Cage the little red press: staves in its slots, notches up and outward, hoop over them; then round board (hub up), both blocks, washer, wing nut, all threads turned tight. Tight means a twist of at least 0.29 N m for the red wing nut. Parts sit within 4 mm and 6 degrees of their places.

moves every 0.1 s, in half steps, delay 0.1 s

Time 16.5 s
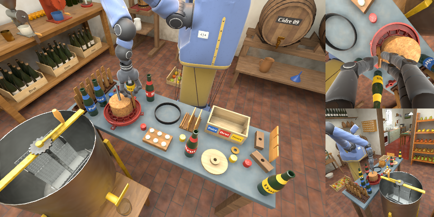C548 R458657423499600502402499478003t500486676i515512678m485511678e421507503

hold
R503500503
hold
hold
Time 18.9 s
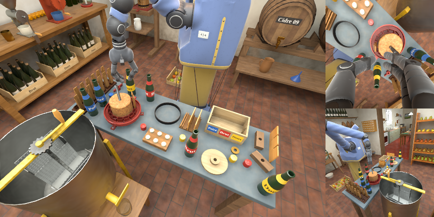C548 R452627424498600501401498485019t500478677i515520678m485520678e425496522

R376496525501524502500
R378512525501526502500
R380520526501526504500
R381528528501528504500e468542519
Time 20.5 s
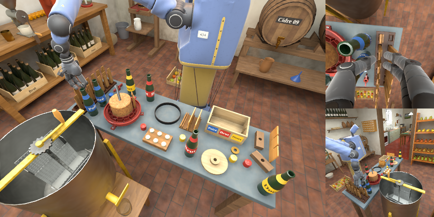C548 R378657439497600502409496542019t500478677i515520678m485520678e404525536

hold
R500512500500500500500
R497526499
R497532499
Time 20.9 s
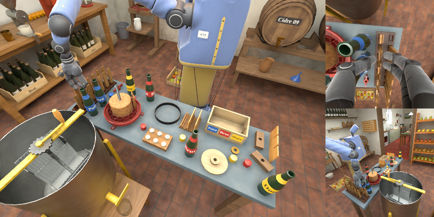C548 R378658439497600501409496542019t500478677i515520678m485520678e403526536

R501530502
R503522503
R503512501
hold
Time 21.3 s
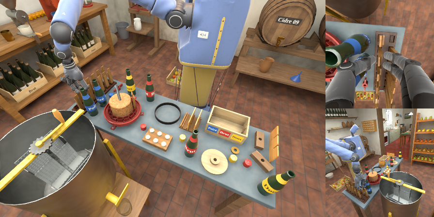C548 R377665438497600502409496542019t500478677i515520678m485520678e402530534

R503498501
hold
hold
Rt500504500i500496500m500496500
Rt500505500i500495500m500495500
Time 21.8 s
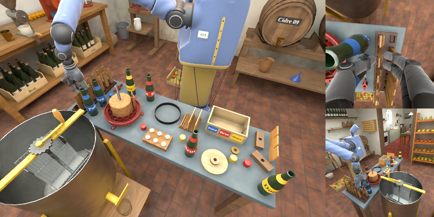C548 R377666438497600502409496542018t500479677i515519678m485520678e401530534

Rt500505500i500495500m500495500
Rt500505500i500495500m500495500
Rt500505500i500495500m500495500
Rt500505500i500495500m500495500
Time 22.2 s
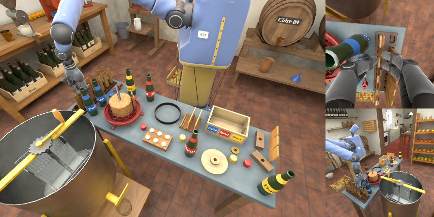C548 R377666438497600502409496542007t500485677i515514678m485514678e401530534

Rt500501500i500499500m500499500
Rt500503498i500497498m500497498
Rt500506497i500495498m500495498
Rt500508496i500494497m500494497
R503492501
R503470501t500508497i500494498m500494498
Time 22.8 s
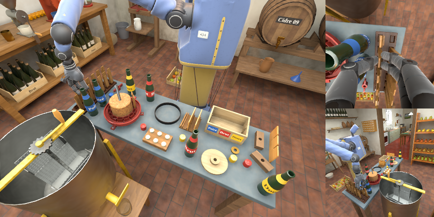C548 R377666438497600502409496542003t500486676i515512678m485512678e401530534

R503444501500502500500
R503420503500508500500
R503402503500516500500
R504388501500528500500e520464510
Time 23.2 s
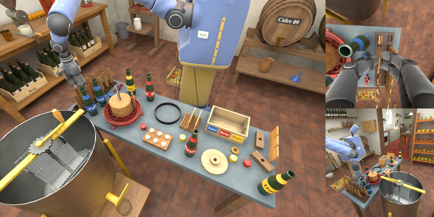C548 R377653438497600501411497546003t500487676i515512678m485512678e404525536

R506376500502538499500e521462508
R520374502501546497500
R535374499499550498500e531450505
R559386500500554500500e546430500
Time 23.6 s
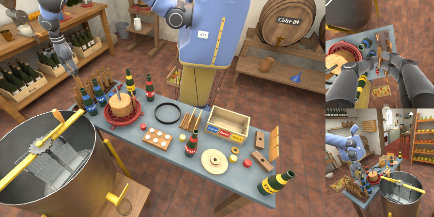C548 R381624438498600501433498574003t500487676i515512678m485512678e411512542

R581400497502556499500e549432497
R602422497502560499500e548438499
R615450497499560498500e530462507
R623472498499562498500
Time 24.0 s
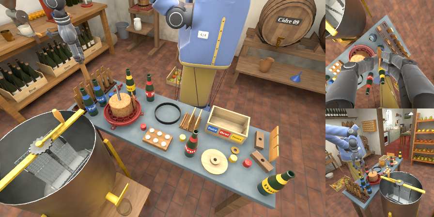C548 R402607437498600502471498596003t500487676i515512678m485512678e422498544

R625494498499562498500
R625512496499560498500
R623526496499558498500
R623538496497558499500
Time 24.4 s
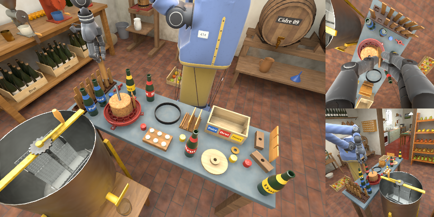C548 R425608437499600502511499599003t500487676i515512678m485512678e421499545

R619550497497558499500
R613564497499556496500
R604576496499552496500
R585586498497546499500
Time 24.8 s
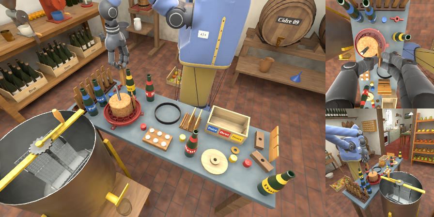C548 R450620436499600501552500586003t500487676i515512678m485512678e418503537

R565592500497540499500
R538588500497532497500
R517578501497526497500
R507564502499516496500
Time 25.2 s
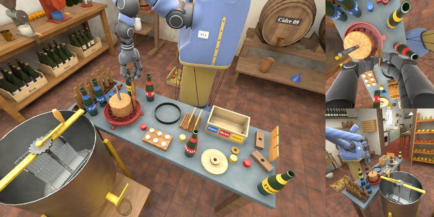C548 R461640436499600501574500568003t500487676i515512678m485512678e415508525

R505548503499508498500
R503526503
hold
R503498501
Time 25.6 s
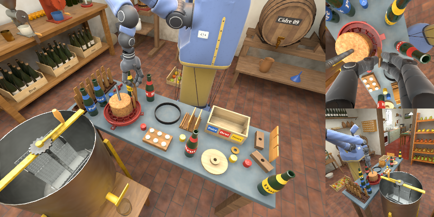C548 R461649436500600501578500563003t500487676i515512678m485512678e412513520

R503498501
hold
hold
R487502494501502497500
R474506485503502497500
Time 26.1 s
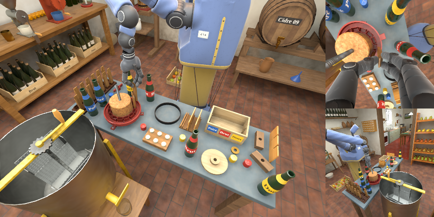C548 R461649436500600500578500563003t500487676i515512678m485512678e412513520

R474508485
R486506490
R496502495
R502504499e490516501
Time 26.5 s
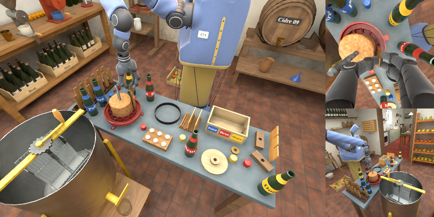C548 R456651433502600502578497562003t500487676i515512678m485512678e411515519

R503506501
R501508502
R503508501
R503512501
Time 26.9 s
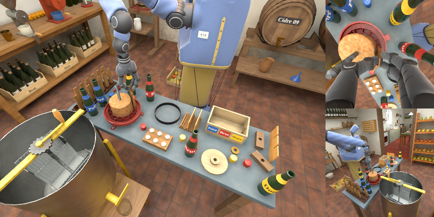C548 R456653432501600502578498562003t500487676i515512678m485512678e410517518

R503514501
R503516501499500498500
R503514501
R500510500
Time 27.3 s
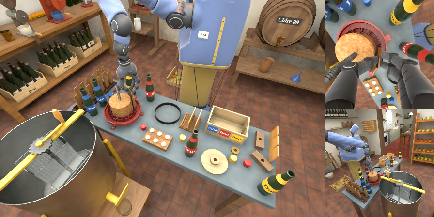C548 R456657432502600502578497562003t500487676i515512678m485512678e409519516

R500504500500500500500
R503500501
hold
R503496501500500500500
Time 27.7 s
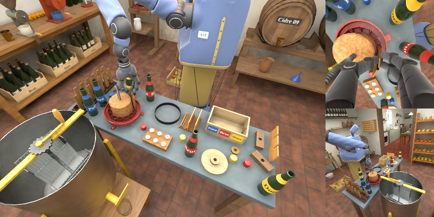C548 R456659432502600502578497562003t500487676i515512678m485512678e409520516

hold
R503498501t500505498i500495498m500496498
Rt500502499i500498499m500499499
Rt500499500i500501500m500501500
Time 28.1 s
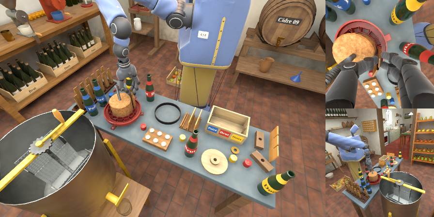C548 R456659432503600502578497562003t500486676i515512678m485512678e409520515

Rt500498500i500502500m500502500
Rt500497500i500504500m500503500
Rt500496500i500505500m500504500
Rt500495500i500506500m500506500
Rt500496500
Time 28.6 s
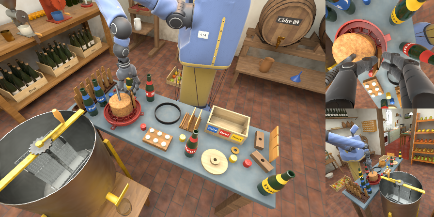C548 R456659432503600502578497562012t500482677i515517678m485516678e409520515

Rt500497500m500503500
hold
R501492502t500498500
R501474502t500498500
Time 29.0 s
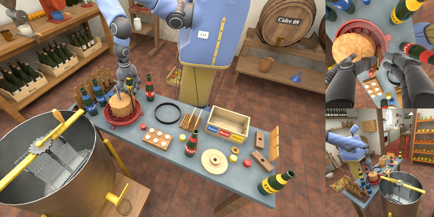C548 R456659432502600502578497562018t500480676i515520678m485520678e409520515

R502450499t500497500
R502424499500504500500
R498406501502510499500t500497501
R485394505502518499500t500497501
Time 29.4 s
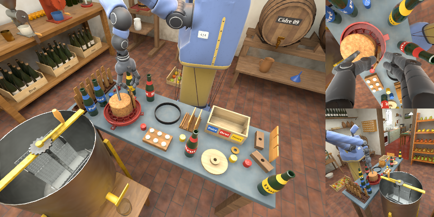C548 R455644432503600502580497560020t500478676i515520678m485520678e412514523

R468392510500526500500t500500501
R433414521500532500500t500501500
R403448531503536501500
R383478535503538501500e498502566
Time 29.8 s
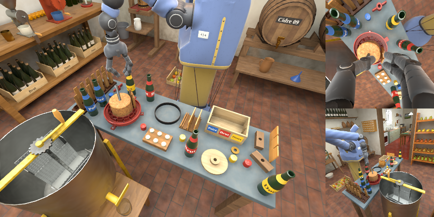C548 R444627435503600501590497543020t500478677i515520678m485520678e412511535

R379498537503540501500e518474555
R380508539501542502500e511486547
R380516539501542502500e491518543
R380528539501542502500
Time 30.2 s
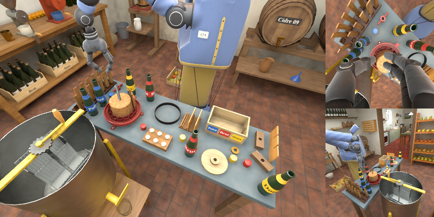C548 R415628444505600500599495510020t500478677i515520678m485520678e412512550

R382536538501542504500t500501500
R384542537501542504500
R390548536501540504500
R399552532501534504500
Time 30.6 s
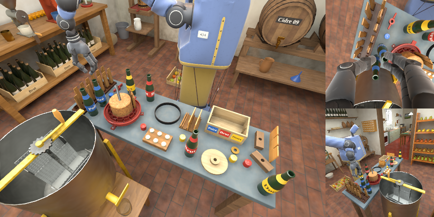C548 R392636450505600499598495483019t500478677i515520678m485520678e408519555

R411556529501530504500
R430560523499524504500
R449558517499518503500
R472552511501514502500
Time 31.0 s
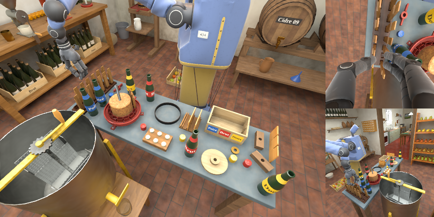C548 R374649455504600499593496463019t500479677i515520678m485520678e403529557

R490542507501510502500
R501524504
hold
R503496501
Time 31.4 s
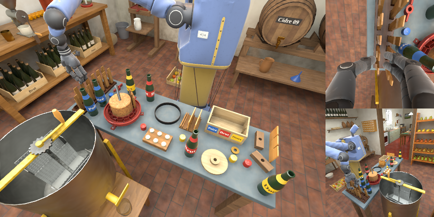C548 R371657456504600499591496458019t500479677i515520678m485520678e400535557

hold
R503500501
R501512502501502502500
R499524503
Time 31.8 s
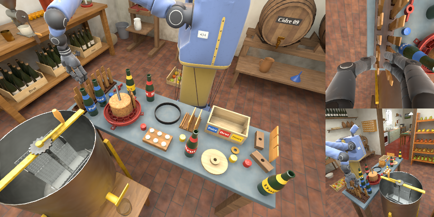C548 R371658456503600499591497458019t500479677i515520678m485520678e400535557

R500530500
R503530501498500501500
R503522503
R503514503
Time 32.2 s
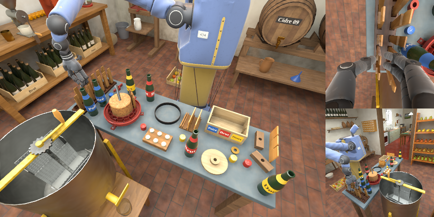C548 R370665456503600498590497457019t500479677i515520678m485520678e398540557

hold
hold
hold
Rt500505500i500495500m500496500
Rt500506500m500495500
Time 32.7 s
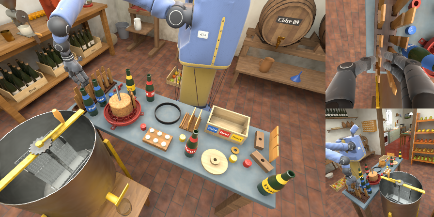C548 R370666456503600498590497457019t500479677i515520678m485520678e398541557

Rt500506500i500494500m500495500
R503498501t500506500i500494500m500495500
Rt500506500i500494500m500495500
Rt500503500i500494500m500495500
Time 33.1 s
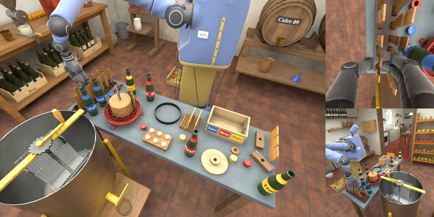C548 R370667456503600498590497457006t500486677i515514679m485514678e398541557

Rt500503499i500498499m500498499
Rt500506497i500496498m500497498
Rt500509495i500494496m500495497
hold
R503492501e500498494
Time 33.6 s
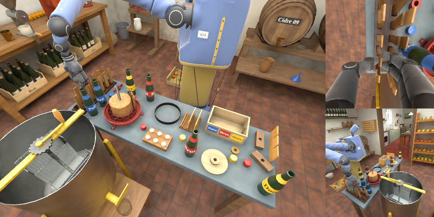C548 R370667456503600498590497457004t500487677i515513679m485514678e398541556

R503468501t500508497
R503440501500496500500
R503412501500484500500
R505394503501468502500
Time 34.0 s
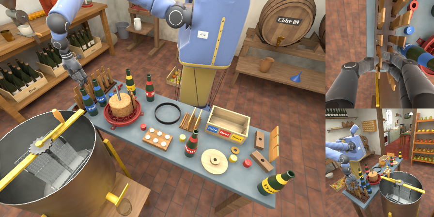C548 R370658456503600498591497460003t500487676i515513678m485513678e401533557

R508378499501450502500
R519370494502438499500
R539372485502428499500
R561384474500422500500e556408471
